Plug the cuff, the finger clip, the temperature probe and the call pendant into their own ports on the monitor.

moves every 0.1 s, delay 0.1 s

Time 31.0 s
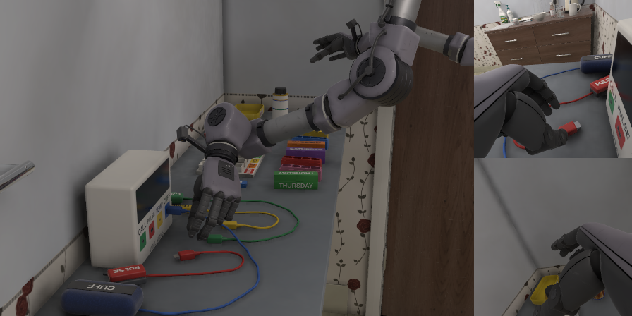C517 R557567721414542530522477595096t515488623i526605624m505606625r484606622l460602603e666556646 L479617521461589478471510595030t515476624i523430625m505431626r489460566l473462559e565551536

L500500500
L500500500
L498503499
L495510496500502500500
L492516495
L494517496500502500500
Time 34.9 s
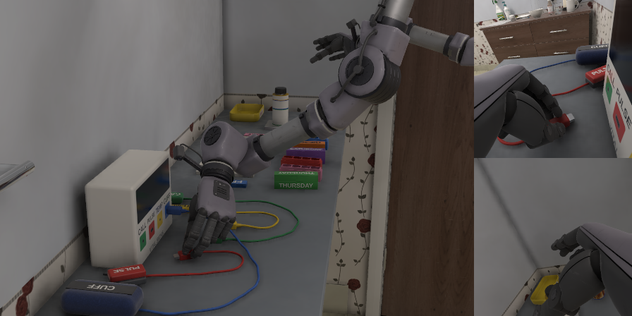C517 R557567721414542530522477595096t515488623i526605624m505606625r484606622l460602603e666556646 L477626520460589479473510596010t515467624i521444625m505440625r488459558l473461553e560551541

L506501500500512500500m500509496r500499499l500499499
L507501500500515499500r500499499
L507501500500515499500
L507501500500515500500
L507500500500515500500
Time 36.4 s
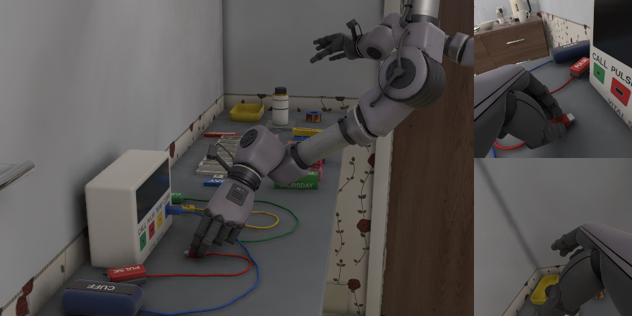C517 R557567721414542530522477595096t515488623i526605624m505606625r484606622l460602603e666556646 L482626521455589497514511598011t515468624i521444625m505440626r488457556l472460551e576550527

Lt500501500i500498500m500499500
L500500500i500498501m500499500
Lt500504500i501494501m500496500
Lt500507500i501487500m500493500r500502504l500501503
Lt500505500i501486500r500503506l500501504
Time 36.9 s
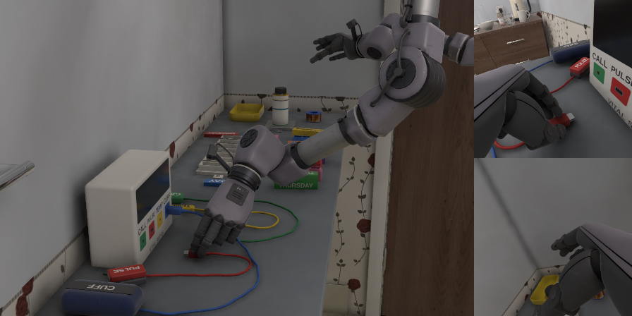C517 R557567721414542530522477595096t515488623i526605624m505606625r484606622l460602603e666556646 L482626521455589497514511598018t515471624i522440626m505436626r488457556l472460551e576550527

Lt500502500i501492500m500497500r500503507l500501505
Li500499500r500501506l500501505
Li500502500
Li500502500r500499502l500501503
Lr500499501
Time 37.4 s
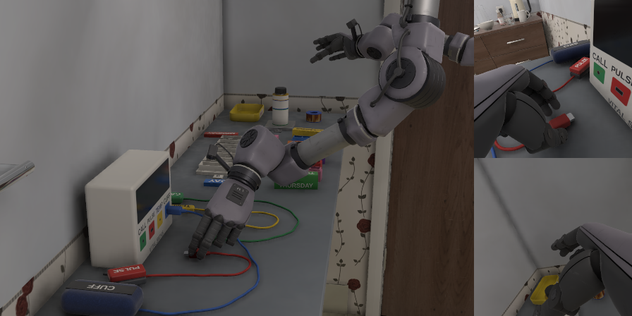C517 R557567721414542530522477595096t515488623i526605624m505606625r484606622l460602603e666556646 L482626521455589497514511598028t515474624i522431625m505432626r489460565l473462559e576550527

hold
Lr500500501
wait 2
L500500500500499498500
L500500500501495494500
L500500500502492489500
L500500501502491487500
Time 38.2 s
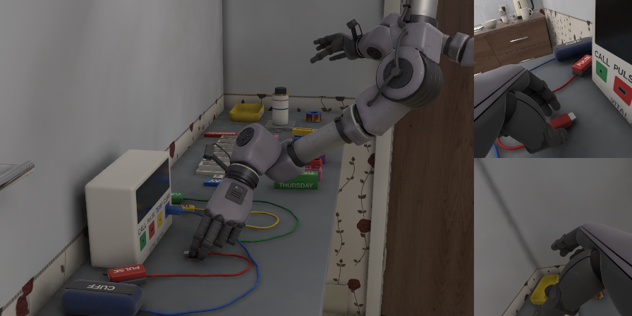C517 R557567721414542530522477595096t515488623i526605624m505606625r484606622l460602603e666556646 L482627521462593496509508599028t515474624i522432625m505432626r489460566l473462560e573550528

L501500500501491486500
L501501500501491486500
L500501500501492488500
hold
L501500500
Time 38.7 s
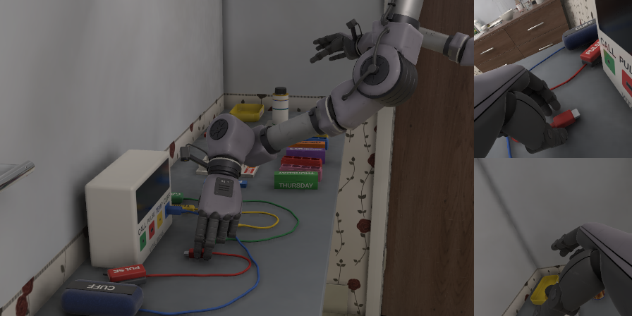C517 R557567721414541530522477595096t515488623i526605624m505606625r484606622l460602603e666556646 L483627521482598494497506600028t515474624i522432625m505432626r489460566l473462560e566550532

hold
hold
hold
hold
L500500501
hold
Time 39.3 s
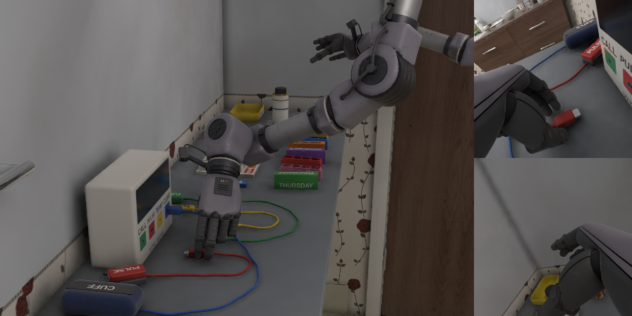C517 R557567721414542530522477595096t515488623i526605624m505606625r484606622l460602603e666556646 L483627521482598494497506600028t515474624i522432625m505432626r489460566l473462560e565550532

L500500501
hold
hold
Lt500497500i500503500m500504500
L500501499t500495500i500505500m500506500
Lt500495500i500505500m500506500
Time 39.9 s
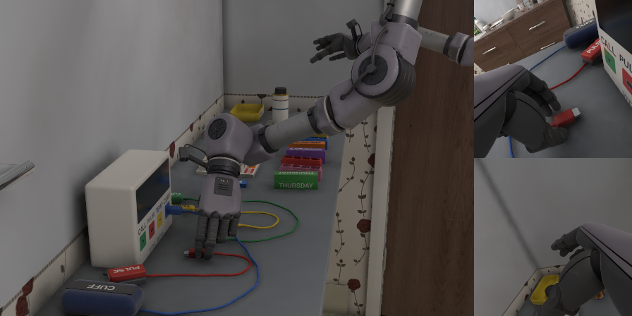C517 R557567721414542530522477595096t515488623i526605624m505606625r484606622l460602603e666556646 L483627521482598494497506600024t515473624i522433625m505434626r489460566l473462560e565550532

Lt500495500i499505500m500506500
Lt500496500i499505500m500506500
Lt500496500i499506500m500506500
Lt500501500i500501500m500506500
Lm500506499
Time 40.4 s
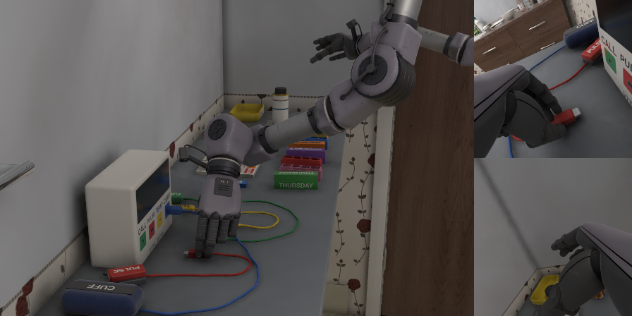C517 R557567721414542530522477595096t515488623i526605624m505606625r484606622l460602603e666556646 L483627521482598494497506600012t515469625i522439626m505444626r489460566l473462560e565550532

Lt501490497i499507498m500504498
Lt502474490i499514495m500509494r500500497l500500498
Lt504462482i498519492m500514490
Lt505461481i498521491m500517489r500500497l500500497
Lr500500497
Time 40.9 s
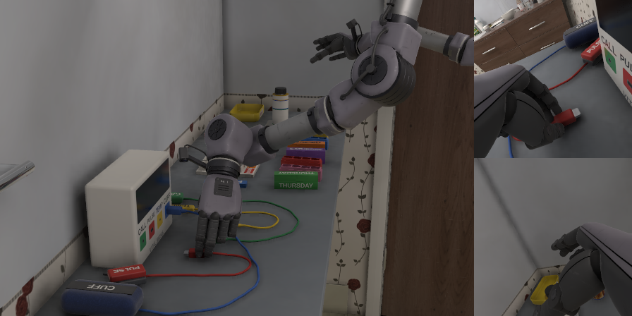C517 R557567721414542530522477595096t515488623i526605624m505606625r484606622l460602603e666556646 L483627521482598494497506600008t514466624i522441626m505446625r489460563l473462557e565550533

Lm500517490r500500497l500500498
L500499500t506462481i498522491r500500497l500500498
L500495500500501500500m500518490r500499497l500500498
L499489501500502499500
L499482501499503499500t506461481i498523490r500499497l500499498
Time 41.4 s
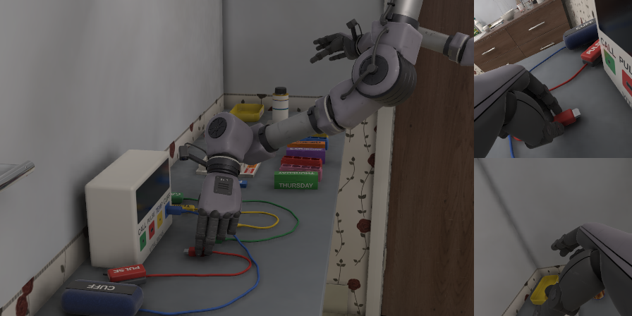C517 R557567721414542530522477595096t515488623i526605624m505606625r484606622l460602603e666556646 L483626521482598494498506600008t514466624i522441626m505446625r488459559l473462555e565550532

L497479502498505499500
L495481503497508499500
L492486505496511499500t507461480i498524490m500519489r500499499l500499498
L490493505497508499500
L490498505498504499500
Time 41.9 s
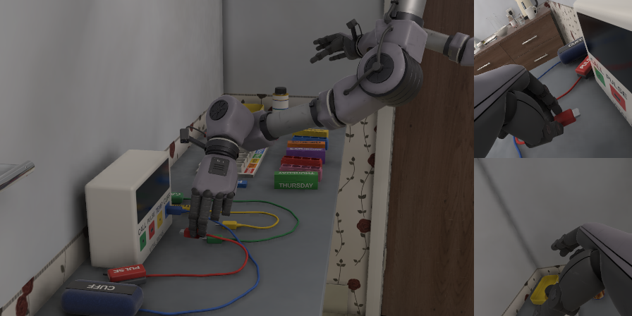C517 R557567721414542530522477595096t515488623i526605624m505606625r484606622l460602603e666556646 L481617522483598492511510599007t513465624i522440626m505446625r488458556l473461552e567549528

L493500503
L497501501500501500500
hold
hold
hold
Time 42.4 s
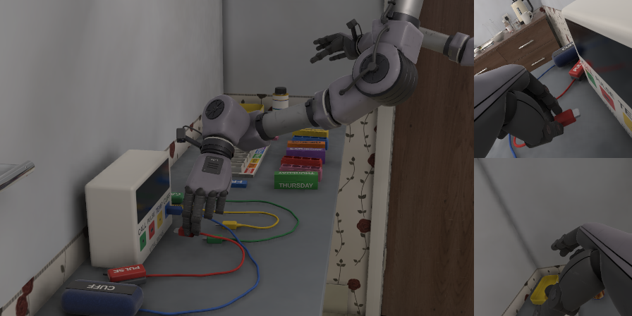C517 R557567721414542530522477595096t515488623i526605624m505606625r484606622l460602603e666556646 L479618523484598491513511598007t513465624i522441627m505446625r488458556l472461551e565549530

L491500502500498500500
L481501503500496499500
L475500505
L478499505
L486500503
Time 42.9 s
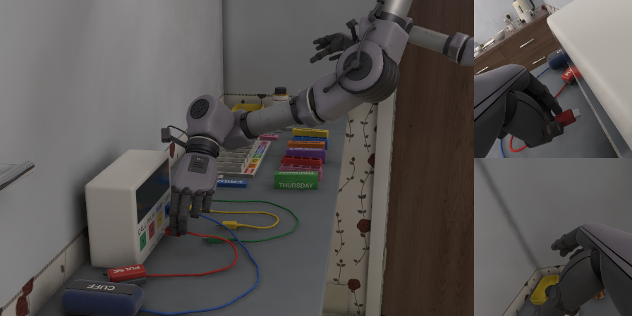C517 R557567721414541530522477595096t515488623i526605624m505606625r484606622l460602603e666556646 L470618525485598491510511599007t513465624i522441627m505446625r488458556l472461551e556548536

L491500502
L494500501
L495500501
L496500501
L494498502
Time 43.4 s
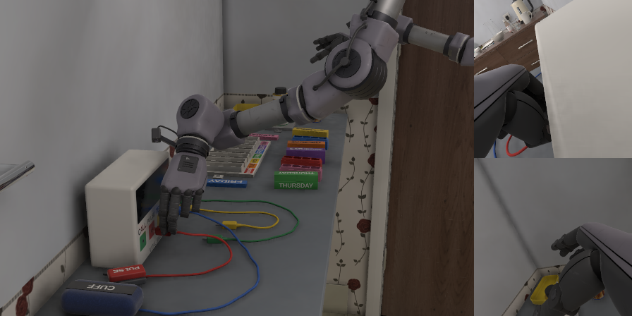C517 R557567721414542530522477595096t515488623i526605624m505606625r484606622l460602603e666556646 L467618525485598491510511599007t513465624i522441627m505446625r488458556l472461551e554548539

L492497503
L491497504
L492497504
L493497504500500501500
hold
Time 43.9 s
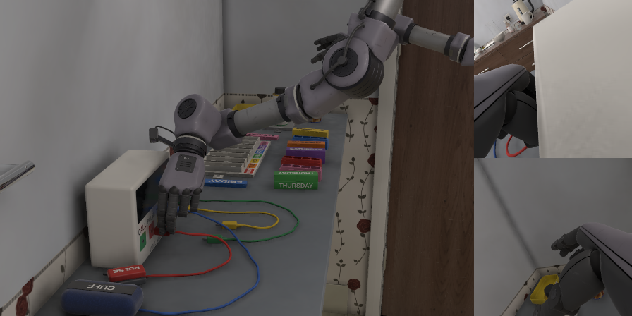C517 R557567721414542530522477595096t515488623i526605624m505606625r484606622l460602603e666556646 L467618525486599490509512599007t512465624i522441627m505446625r488458556l472461551e552548540

hold
hold
L491497504
L488496506
L486495507
L484494508
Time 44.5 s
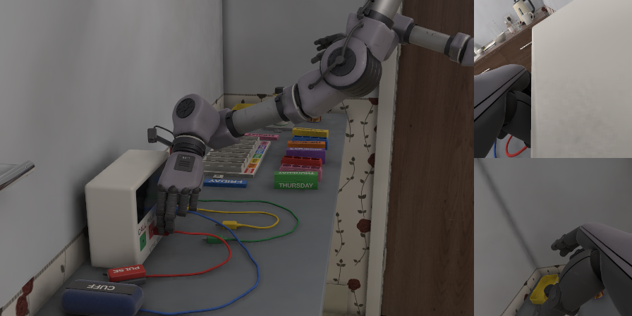C517 R558567721414542530522477595096t515488623i526605624m505606625r484606622l460602603e666556646 L466618526487599489509512599007t512465624i522440627m505446625r488458556l472461551e551547541

L484494508
L484493509
L483493509
L484494508
L489496505
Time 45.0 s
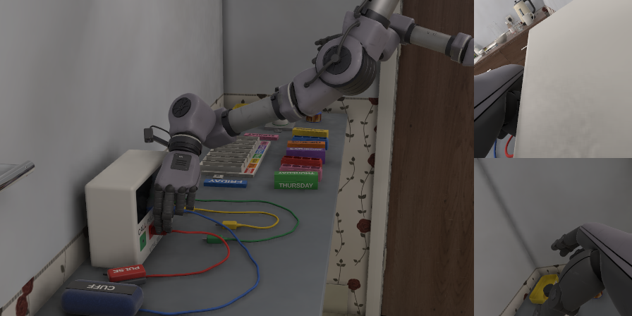C517 R558567720414542530522477595096t515488623i526605624m505606625r484606622l460602603e666556646 L465617526488599488509513599007t512465624i522440627m505446625r488458556l472461551e548547544

L495498503
L499499500
L503501499
L503501499
hold
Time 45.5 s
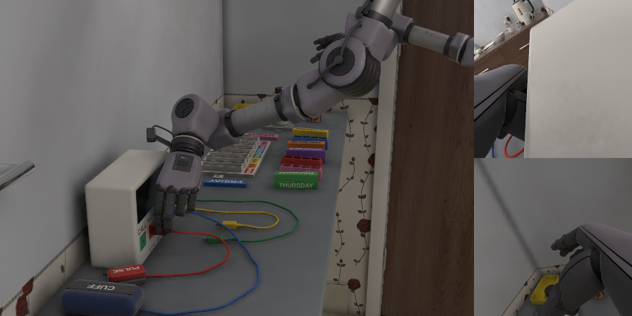C517 R557567721414542530522477595096t515488623i526605624m505606625r484606622l460602603e666556646 L465618526486598490509512599007t513465624i522440627m505446625r488458556l472461551e551547541

hold
L500501500r500499500l500499500
L499500500t505471488i499517493m500511494r500500502l500500501
Lt503493497i500502498m500496499r500502506l500501504
Lt502508500i501491499m500486500r500502506l501502506
